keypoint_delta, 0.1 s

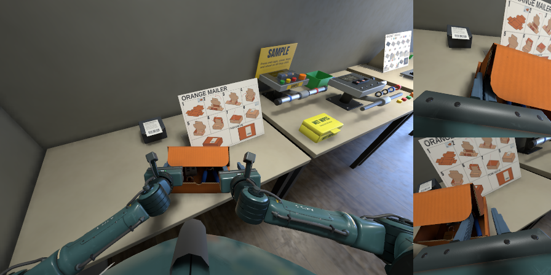R 87 460 346, -6 49 87, 100 -2 8, 41. L -133 483 379, -2 45 89, 100 -3 4, 2. Base. Head -4 43. Camera 610, 0 68 73, 100 0 0

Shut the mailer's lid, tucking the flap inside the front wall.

R542469507440528458490522500 L500500500505498501496499500 B500500500
